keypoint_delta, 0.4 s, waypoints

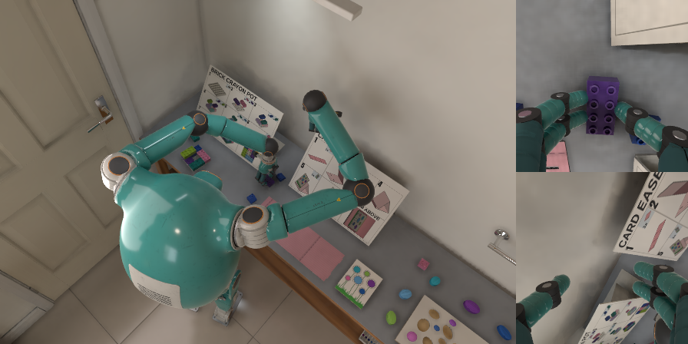R 241 1115 916, 22 86 47, -19 50 -84, 67, tips 0 -43 145, 12 41 146, -12 41 147. L 69 1496 880, 0 100 0, 72 0 69, 27, tips 0 22 145, 12 -22 146, -12 -22 146. Base. Camera 2281, 2 85 52, 100 -2 0

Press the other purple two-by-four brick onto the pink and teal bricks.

R500500500501498504500502496t500500500i500500500m500501500 L493479498497498497520501515t500490497i500509497m500508498 B500500500
